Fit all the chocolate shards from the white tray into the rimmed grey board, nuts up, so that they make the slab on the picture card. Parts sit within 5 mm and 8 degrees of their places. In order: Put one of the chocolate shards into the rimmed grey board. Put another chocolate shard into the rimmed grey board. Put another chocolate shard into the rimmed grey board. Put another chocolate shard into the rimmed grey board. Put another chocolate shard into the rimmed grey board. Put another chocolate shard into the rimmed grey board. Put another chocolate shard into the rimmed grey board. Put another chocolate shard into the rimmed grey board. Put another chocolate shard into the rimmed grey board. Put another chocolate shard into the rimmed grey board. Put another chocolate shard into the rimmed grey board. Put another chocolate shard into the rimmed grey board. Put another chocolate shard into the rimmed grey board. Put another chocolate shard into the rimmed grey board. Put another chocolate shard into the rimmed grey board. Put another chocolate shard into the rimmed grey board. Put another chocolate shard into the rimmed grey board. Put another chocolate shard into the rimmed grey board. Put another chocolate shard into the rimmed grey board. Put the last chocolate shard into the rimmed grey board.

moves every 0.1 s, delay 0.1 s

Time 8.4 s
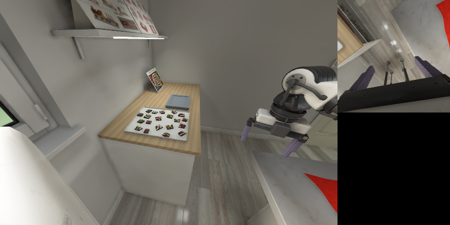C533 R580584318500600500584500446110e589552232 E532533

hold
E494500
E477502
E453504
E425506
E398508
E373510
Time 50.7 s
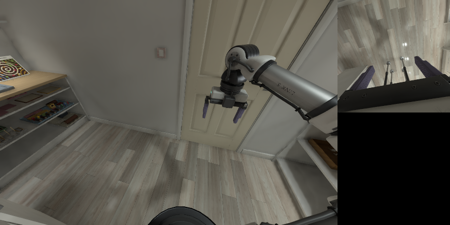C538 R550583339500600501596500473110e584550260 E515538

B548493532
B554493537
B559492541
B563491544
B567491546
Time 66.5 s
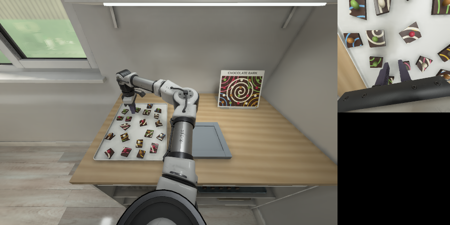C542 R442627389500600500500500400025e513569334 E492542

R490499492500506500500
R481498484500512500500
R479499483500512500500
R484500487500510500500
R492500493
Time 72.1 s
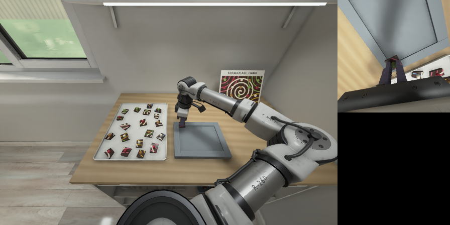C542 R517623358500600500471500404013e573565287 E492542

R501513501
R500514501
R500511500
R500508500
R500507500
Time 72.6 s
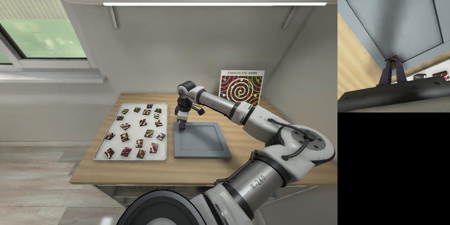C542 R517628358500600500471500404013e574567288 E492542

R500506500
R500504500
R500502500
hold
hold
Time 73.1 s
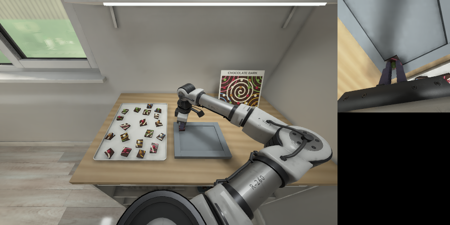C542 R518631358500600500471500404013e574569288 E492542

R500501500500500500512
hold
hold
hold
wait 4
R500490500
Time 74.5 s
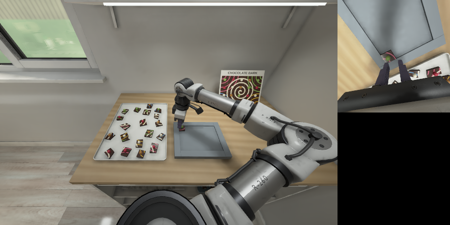C542 R512622354500600500470500404025e573564287 E492542

R461497470500502500500
R460503469
R460508468499501500500
R461510469499502500500
R465511473
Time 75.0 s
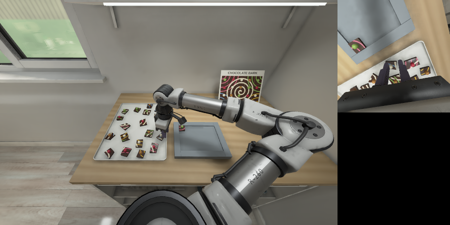C542 R492623338500600500468500405025e570560291 E492542

R470510477
R479508483
R487505489500501501500
R494503495
hold
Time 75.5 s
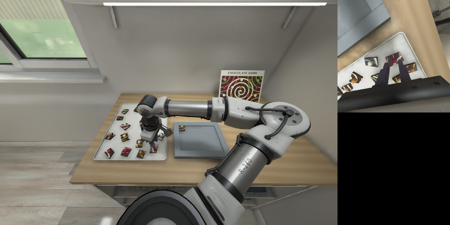C542 R479627329500600500466500406025e564558299 E492542

hold
hold
R499508501
R498515501
R498517501
R499514500
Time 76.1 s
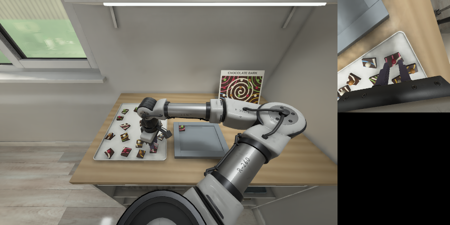C542 R479630329500600500466500406025e564560300 E492542

R500510500
R500506500500500500484
R500504500
hold
hold
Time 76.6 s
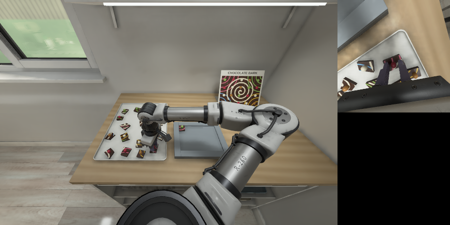C542 R479635329500600500466500406025e563562302 E492542

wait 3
R500500500500500500495
hold
hold
R500488500
R502476501500498500500
R507474504500491500500
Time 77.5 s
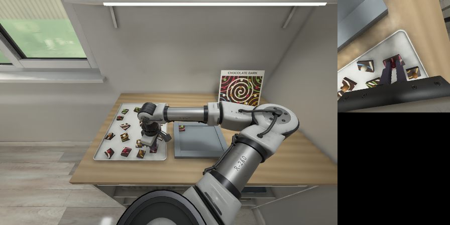C542 R479634329500600500466500406013e563561301 E492542

R513478508500483500500
R520480513500475500500
R527482516500469500500
R533488519500466499500
R536494522500464499500
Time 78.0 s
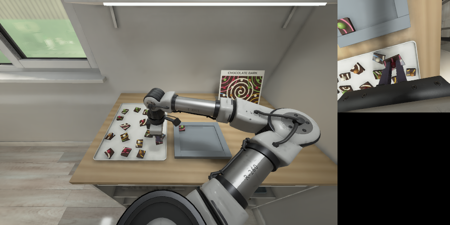C542 R487621334499600500501500400013e568561294 E492542

R537499523500464500500
R537502522500464500500
R537503522501464500500
R537503522501464500500
R537503522501464499500
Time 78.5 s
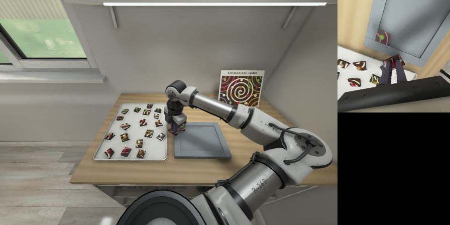C542 R507621346499600500562500422013e575571287 E492542

R536503521500465499500
R532503519500469499500
R527503517500473500500
R520502512501480500500
R513501508501487500500
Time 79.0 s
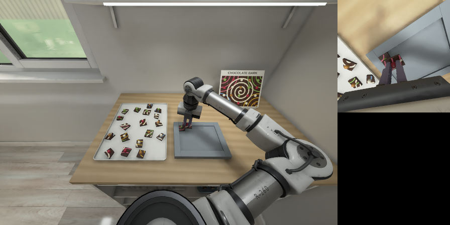C542 R525622356500600499595500470013e577577284 E492542

R506501504500494499500
R502500501500498499500
R500500500
hold
R500501500
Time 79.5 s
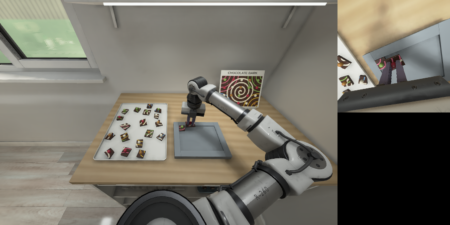C542 R528623358500600500598500482013e577577283 E492542

R500507500
R500513500
R501514500
R501512500
R500509500
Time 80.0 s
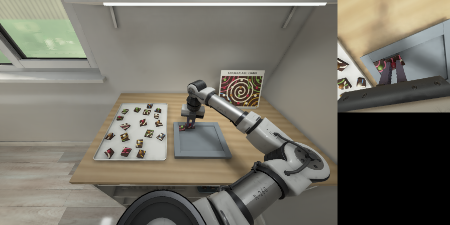C542 R529627358500600500598500482013e578579283 E492542

R500507500
R500505500
R500504500
hold
R500501500
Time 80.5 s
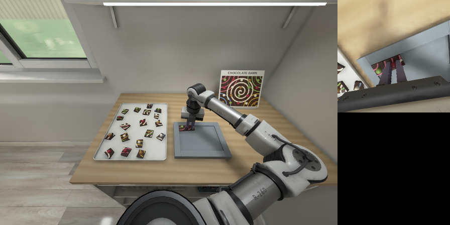C542 R529631358500600500598500481013e578581283 E492542

hold
hold
R500500500500500501512
hold
hold
hold
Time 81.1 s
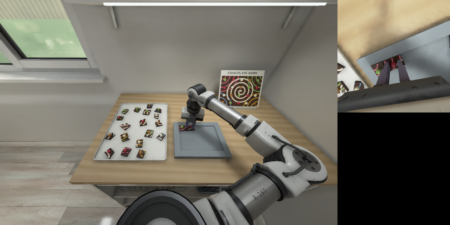C542 R529631358500600500598500481025e578581283 E492542

hold
hold
R500490500
R498480501
R488477506
R476480514
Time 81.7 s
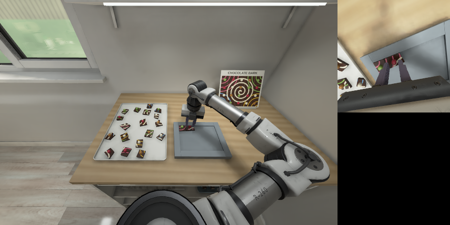C542 R528625358499600500598501481025e578579283 E492542

R463486522
R453491528500499499500
R447497531
R445502531
R446507531
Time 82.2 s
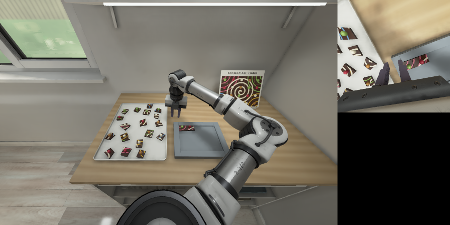C542 R505620372500600500598500482025e566574302 E492542

R447510531
R452512528
R460512524500499501500
R472510517
R482507511
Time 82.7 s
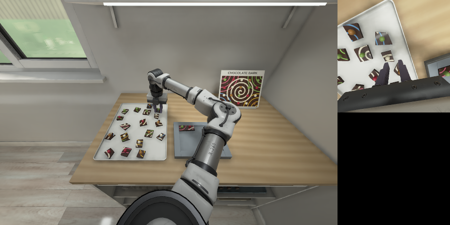C542 R480625386500600499599500483025e545575322 E492542

R491504505501500500500
hold
hold
hold
hold
R501508500
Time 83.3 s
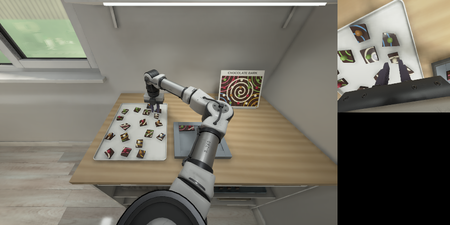C542 R477627388500600500599500483025e540576325 E492542

R502515499
R502517499
R501514500
R500510500e502509499
R500506500500500500484
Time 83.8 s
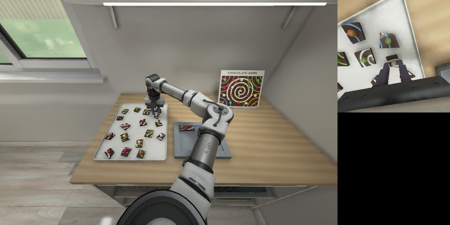C542 R478633388500600500599500483025e541579325 E492542

R500504500
hold
hold
hold
hold
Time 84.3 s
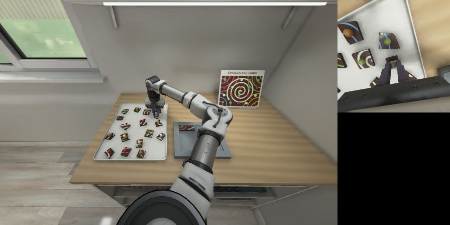C542 R477635388500600500599500483014e541581325 E492542

hold
R500500500500500500495
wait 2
R500488500
R502475499
R510470495500499500500
R520474490500498500500
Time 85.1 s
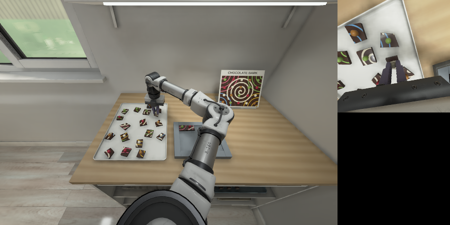C542 R478628388500600500599500483013e542578324 E492542

R533478484500497500500
R544483479500497500500
R551490476500497500500
R553497474499497500500
R554502473499497500500
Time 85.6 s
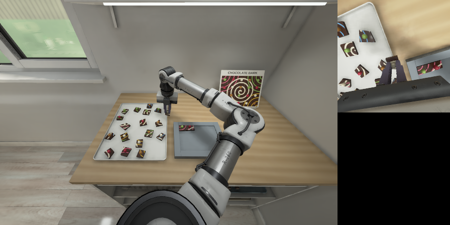C542 R499619377500600501599500488013e557573312 E492542

R555503474499496500500
R555503474499496500500
R553504474499497500500
R547504477500497500500
R540503481500497499500
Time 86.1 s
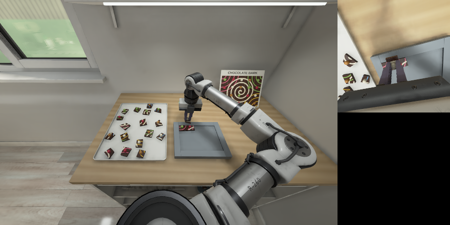C542 R528621363499600500600501495013e574576290 E492542

R529503486
R519502491
R510501495
hold
R500500500500499500500
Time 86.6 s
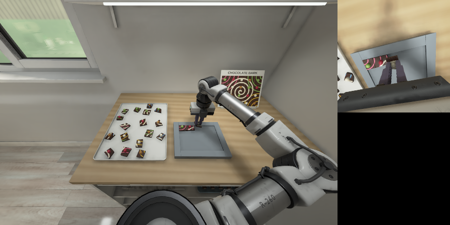C542 R539622358500600500600500497013e579578278 E492542

hold
hold
R500508500
R500515500
R500516500
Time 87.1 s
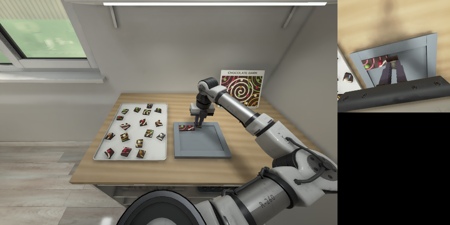C542 R539624358500600500600500498013e580578278 E492542

R500512500
R500509499
R501507500
R501505500
R500504500
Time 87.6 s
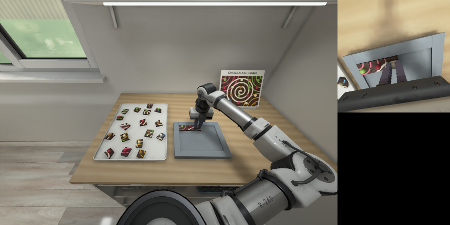C542 R540630358500600500600500498013e580581278 E492542

hold
hold
hold
R500501500500501500512
hold
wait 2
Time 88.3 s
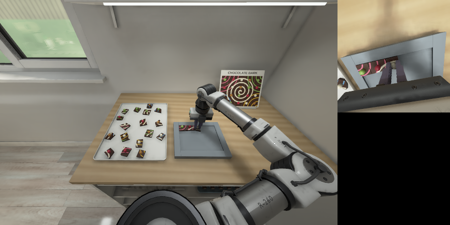C542 R539630358500600500600500497013e580582278 E492542

hold
hold
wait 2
R500490500
R498480500
R487477499500499500500e497492507
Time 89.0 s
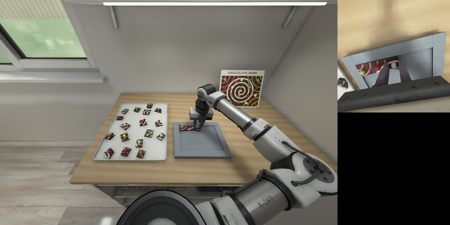C542 R539629357500600500600500497025e580581278 E492542

R474480498
R460485497500498500500
R449490496500498500500
R442495495500498500500
R441499495500498500500
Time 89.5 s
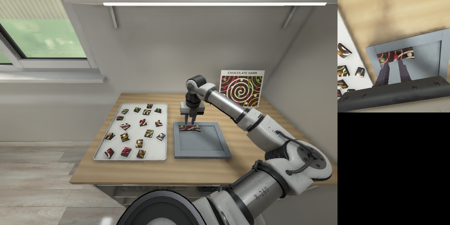C542 R523620356500600500600500499025e576577285 E492542

R440502494500498501500
R440505494500498501500
R440507495500498500500
R442510495499498500500
R448511496500498501500
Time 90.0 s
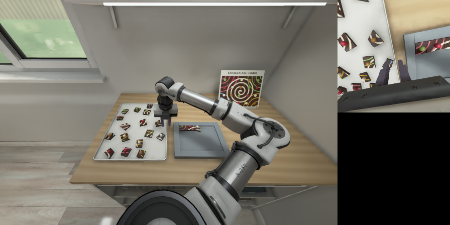C542 R491621354500600500600500503025e565574303 E492542

R457511497500498501500
R469509497
R480506498
R491503499
R497501500
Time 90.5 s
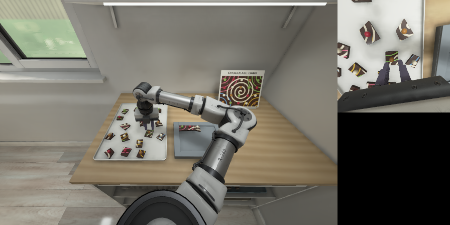C542 R471626352500600500600500505025e553575316 E492542

R500500500
hold
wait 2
R500508500
R499516501
R499517501
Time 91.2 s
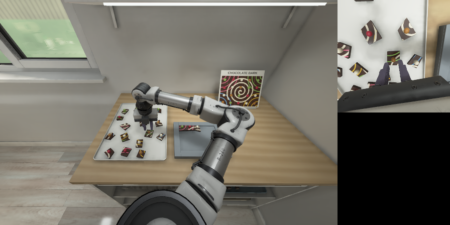C542 R470628352500600500600500506025e553575316 E492542

R499514500
R500510500
R501506500500500500484
R501504500
hold
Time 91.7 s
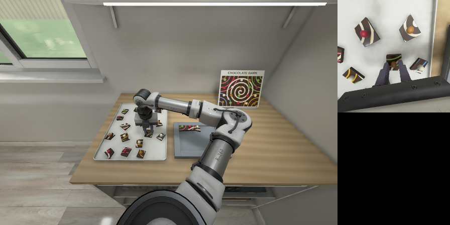C542 R470634352500600500600500506025e553579317 E492542

hold
hold
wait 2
R499500500500500500495
R499500500500500500504
R500500500
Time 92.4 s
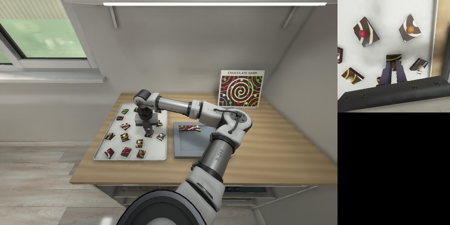C542 R470635352500600500600500506013e552579317 E492542

hold
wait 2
R500488500
R502476500500501500500
R510471501500506500500
R521474502500514500500
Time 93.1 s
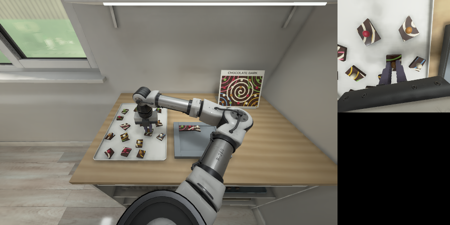C542 R470630352500600500600500505013e553576316 E492542

R536478503500521500500
R548482503500525500500
R555490503500526500500
R557497504500527499500
R558500504500528499500
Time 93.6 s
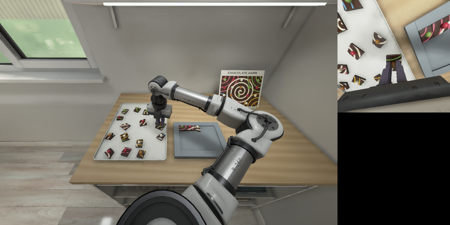C542 R490620354499600500595501468013e565571303 E492542

R559500504500528500500
R560501504500528500500
R559503504499528500500e516504469
R558504504499528499500e514505471
R557504504500527499500
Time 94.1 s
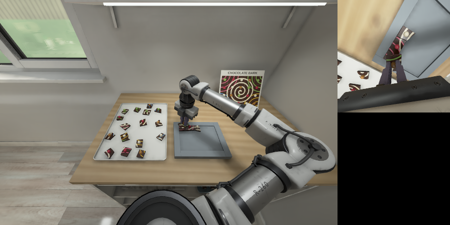C542 R522620356499600500566501425013e576572284 E492542

R552504504500525499500
R544504503500521500500
R532503503500515500500
R521502502500510499500
R510501501
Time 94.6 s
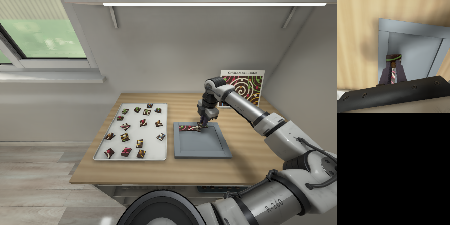C542 R547622357499600500530500405013e580573274 E492542

hold
hold
hold
R500507499
R500514499
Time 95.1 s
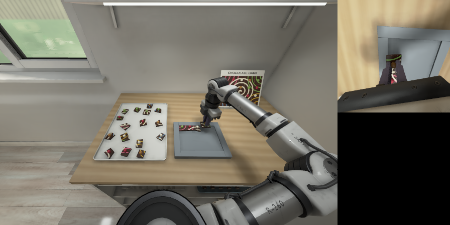C542 R550623357500600500526500404013e581573273 E492542

R500515499
R500511500501501500500
R500509500
R501507500
R501506500
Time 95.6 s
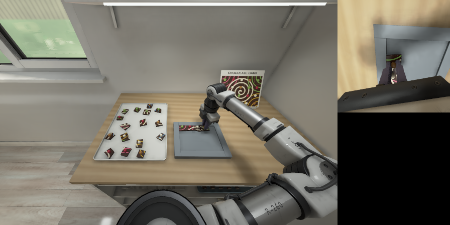C542 R550629357500600500526500403013e581576273 E492542

R500504500
hold
hold
R500501500500500500512
hold
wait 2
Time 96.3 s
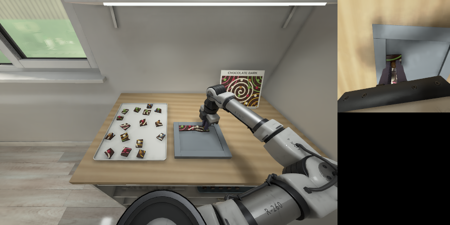C542 R550631357500600500526500403015e581577272 E492542

hold
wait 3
R500490500
R498480501
R489477505500499500500
R477481510
